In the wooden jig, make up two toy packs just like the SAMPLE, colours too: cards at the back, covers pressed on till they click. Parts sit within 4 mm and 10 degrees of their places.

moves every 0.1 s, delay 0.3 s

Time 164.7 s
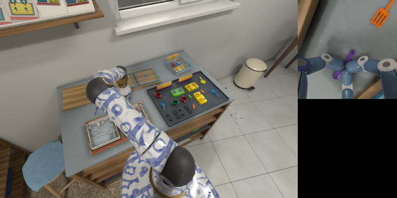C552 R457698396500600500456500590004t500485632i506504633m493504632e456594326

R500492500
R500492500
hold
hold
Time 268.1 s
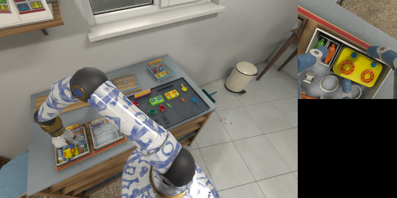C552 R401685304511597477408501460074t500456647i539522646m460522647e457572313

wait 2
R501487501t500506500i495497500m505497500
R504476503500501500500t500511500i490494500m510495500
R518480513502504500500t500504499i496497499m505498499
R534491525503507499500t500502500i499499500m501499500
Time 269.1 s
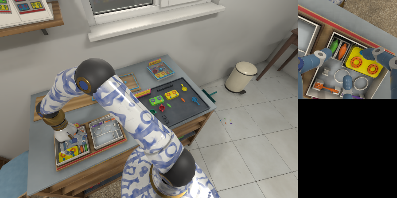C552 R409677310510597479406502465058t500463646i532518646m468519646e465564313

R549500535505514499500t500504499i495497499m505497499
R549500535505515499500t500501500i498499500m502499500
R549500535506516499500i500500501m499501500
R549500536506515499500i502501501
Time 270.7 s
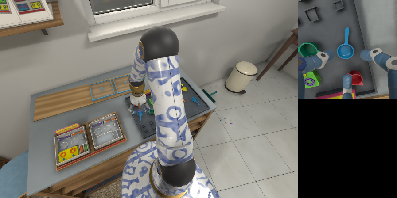C552 R483683365500600499408500539050t500467646i529517647m471517646e502552325

R500505498
R500511497
R499513498
R499513499
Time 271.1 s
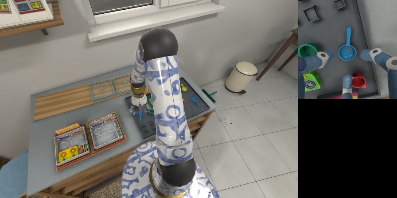C552 R483684365500600500408500539050t500467646i529517647m471517646e502552326

R500512500501500501500
R500511500
R500507500
hold
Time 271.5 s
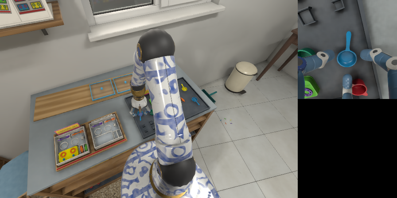C552 R483689364500600500408500539050t500467646i529517647m471517646e501555328

hold
Rt500502500i497499500m502499500
Rt500504500i496498500m504498500
Rt500504500i496497500
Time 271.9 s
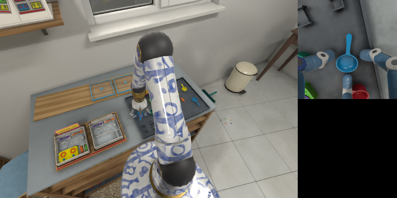C552 R483692364499600501408499539049t500467646i528516647m471517646e500557330

Rt500504500i496497500m503498500
Rt500504500i496497500m503498500
Rt500504500i495498500m503498500
Rt500504500i495498500m503498500
Rt500499500i499500500m499500500
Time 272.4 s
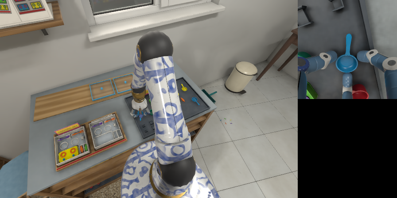C552 R483692364499600501408499539039t500472646i523513647m475515646e500557330

Rt500502499i496498498m503498499
hold
Rt500503499m504498499
Rt500503499
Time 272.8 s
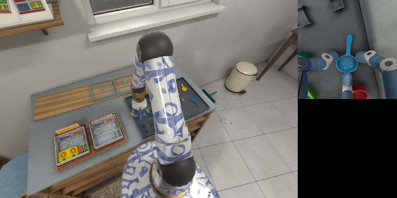C552 R483692364499600501408499539036t500474647i521512647m476514647e500557330

hold
hold
R500488500500499500500
R499476499500497500500
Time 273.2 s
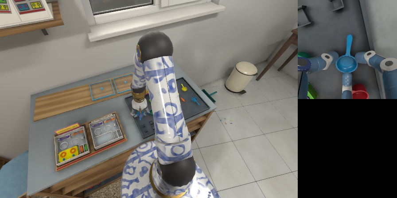C552 R483692364499600501408499539034t500475646i520512646m476513646e500557330

R493467495500491500500e503480478
R484464491500483499500
R468474483500477499500
R454488476499472499500i498497500m504499499
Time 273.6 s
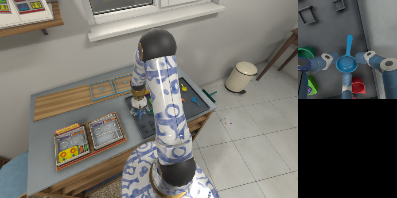C552 R483686364499600501407499536034t500475646i520512646m476513646e501554327

R446497472499469499500
R445499471500467500500
R446499471500464501500
R446500471500463500500i496498498m503498499
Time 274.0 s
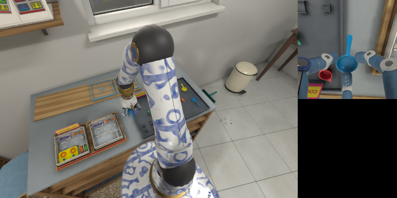C552 R467676356500600501400500500034t500475646i521511647m477513646e498548318

R446500471500463500500
R446500471499463500500
R446499472499464501500
R446499472500465501500
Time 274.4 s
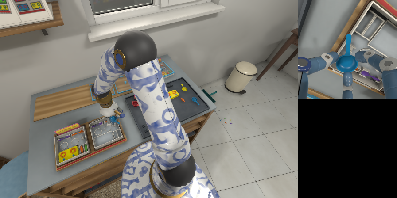C552 R444677343501600501414501448034t500475646i521511647m477514646e489550316

R446500471500467501500
R447500471500469501500
R450501474500473501500
R456503477500478501500
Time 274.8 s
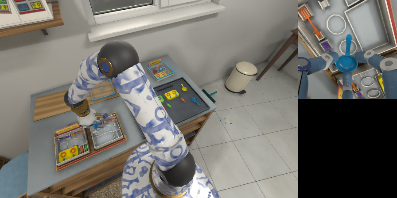C552 R420676331501600500453500412034t500475646i520511647m477513646e478556317

R468510483500483501500
R480515489500488501500
R491511495500494501500
hold
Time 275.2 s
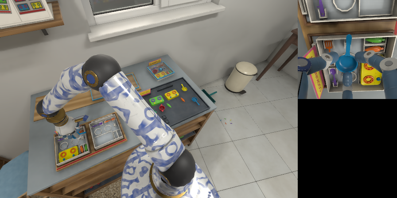C552 R400678320501600500490500401034t500475646i520511647m477513646e466565317

hold
hold
R500500501i497499499m503497499
hold
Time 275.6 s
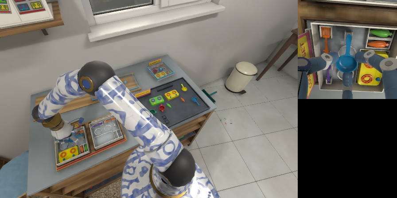C552 R396682318500600499498500400034t500475646i520511647m477513646e462570317

R500504500
R500511499500499501500
R500514500499499502500
R500511500
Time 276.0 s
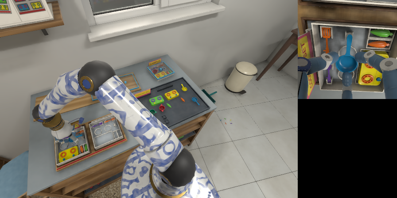C552 R396682318500600500498500400034t500475646i520511647m477513646e462570317

R500508500
R500505500
R500503500t500501500i499499500m502499500
Rt500499500i499500500m501500500
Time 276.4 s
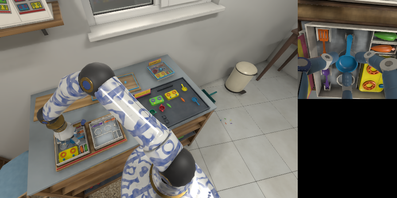C552 R396687318498600499499499400034t500475646i520512647m476513646e461572318

Ri501500500m499500500
Rt500498500i502501500m498501500
Rt500498500m498501500
Rt500497500i503502500m497502500
Rt500497500i505503500m498501500
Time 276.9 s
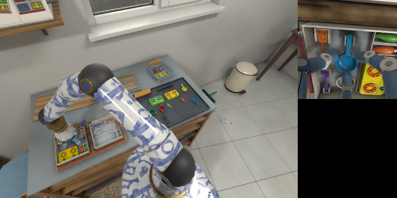C552 R396688318498600499499499400036t500473646i521512647m476513647e460573318

Rm499501500
hold
Ri503502500
hold
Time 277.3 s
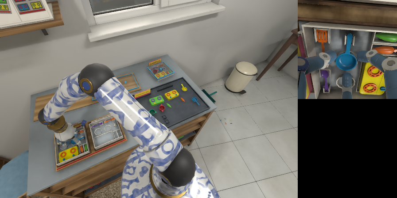C552 R396688318498600499499499400043t500470646i524514647m473515647e460573318

Ri503502500
hold
hold
Ri502502501
hold
R501500500i502502501
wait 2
Ri500499500
R500500500i499499500
R500498500t500502500i497498500m503499500
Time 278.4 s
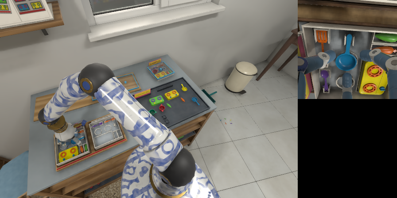C552 R396688318498600499499499400047t500469646i528517647m473515647e460573318

R500486500t500508500i492496500m508496500
R503475502501501500500t500512500i489494500m511494500
R517476513501504499500t500512500i489493500m511494500
R532483526501506499500t500502499i496498498m504498498
R543492535502508498500t500503499i495497498m505497498
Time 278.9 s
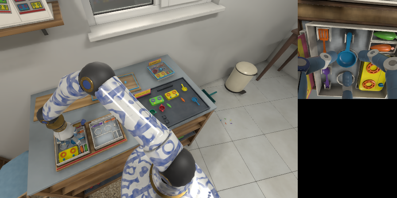C552 R396684318498600499499499400036t500475647i523514647m478513647e461572318

R548497539502510498500t500501500i499499500m501500500
R549500540502511498500t500503499i497498499m503498499
R549500540503512497500
R549500540504512497500t500501500i498499499
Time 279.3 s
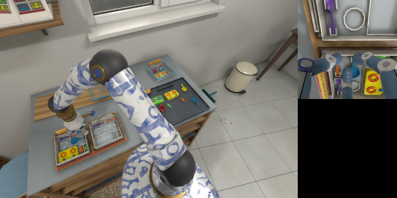C552 R411678330500600502488502401019t500482646i515509646m486508646e471563319

R549500540504513498500
R549500540503513498500
R549500540504512498500m501500500
R550500540504512498500i499500500
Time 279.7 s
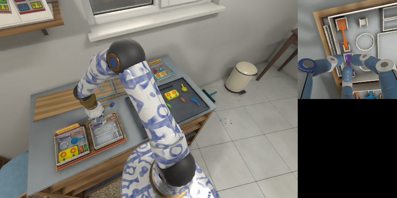C552 R432678347503600506471506405014t500484645i513507645m488507645e482557322

R549499539504511498500t500499500i502501501m497502501
R546501537503510499500t500501500i499500500m500500501
R540504533503508499500m501499500
R529511525502506499500
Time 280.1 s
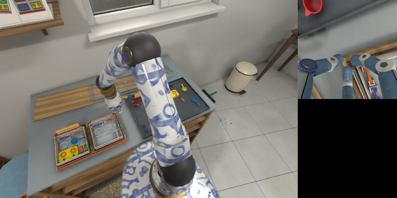C552 R454678365506599510454512412013t500484646i513507645m488507645e492555325

R518517516502504499500t500500501i501500501m499500501
R509513507t500501500i500499500m501499500
R503504501501501500500t500502499i499499499m502499499
Rt500501500i500500501m501500500
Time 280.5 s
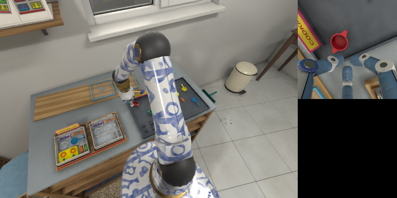C552 R468681377508599512445515418013t500485646i512507645m488507645e499557329

Rt500499501m498501501
R500501500t500499501
R504507500
R507513500
R505517499
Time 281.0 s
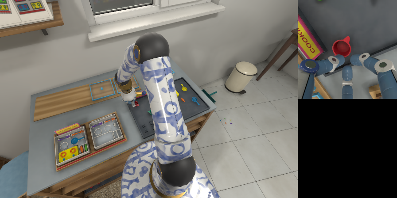C552 R470684378509599513444516419012t500486646i513507646m489507646e498558331

R502517499
R500510500
hold
R500500500
